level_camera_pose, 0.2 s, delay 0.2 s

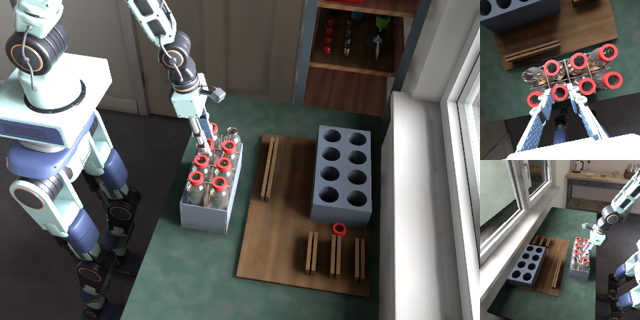R -76 907 874, 21 98 -3, -17 0 -99, 36. Base. Camera 1101, 1 75 66, 100 -1 0
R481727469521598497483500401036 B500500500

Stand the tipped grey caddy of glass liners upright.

R479728469521598497483500401032
